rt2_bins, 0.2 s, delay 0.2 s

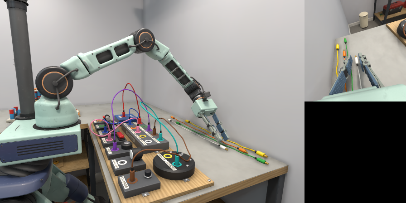R 641 -153 40, 1 -76 -65, -100 -1 0, 26. Base. Camera 86 -690 309, 40 90 -17, 92 -40 1

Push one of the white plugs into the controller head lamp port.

0 128 128 121 127 128 125 218 128 128 128
